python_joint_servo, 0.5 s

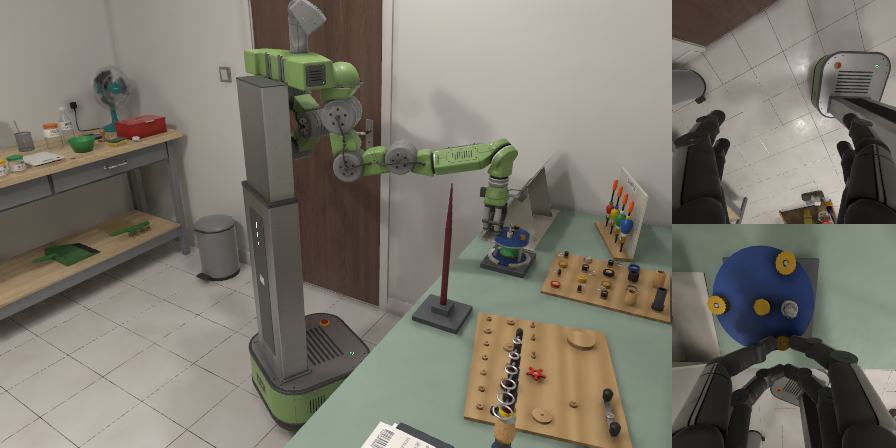R joints 43 9 80 13 45 -126 152, 450 -539 125, 0 0 -100, -87 -50 0, 11, tips 18 -14 146, 18 12 146, -18 4 145, -18 -5 145. L joints 99 -60 96 77 119 149 109, 37 471 124, 0 0 -100, 0 -100 0, 126, tips 18 74 147, 18 -74 147, -18 -74 147, -18 74 147. Torso joints 700. Base. Camera -688 -1599 820, 42 81 -41, 88 -48 -3
right.servo_j([0.747, 0.153, 1.394, 0.224, 0.778, -2.202, 2.652])
right.gripper.move(0.011)
right.move_thumb(0.018, -0.014, 0.146)
right.move_index(0.018, 0.012, 0.146)
right.move_middle(-0.018, 0.004, 0.145)
right.move_ring(-0.018, -0.005, 0.145)
left.servo_j([1.731, -1.043, 1.680, 1.339, 2.070, 2.608, 1.911])
left.gripper.move(0.126)
left.move_thumb(0.018, 0.074, 0.147)
left.move_index(0.018, -0.074, 0.147)
left.move_middle(-0.018, -0.074, 0.147)
left.move_ring(-0.018, 0.074, 0.147)
torso.move(0.700)
base.move(0.000, 0.000, 0.000)

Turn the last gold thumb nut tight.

right.servo_j([0.747, 0.160, 1.390, 0.220, 0.779, -2.204, 2.653])
right.gripper.move(0.013)
right.move_thumb(0.018, -0.015, 0.146)
right.move_index(0.018, 0.013, 0.146)
right.move_middle(-0.018, 0.006, 0.145)
right.move_ring(-0.018, -0.006, 0.145)
left.servo_j([1.730, -1.043, 1.679, 1.340, 2.070, 2.607, 1.912])
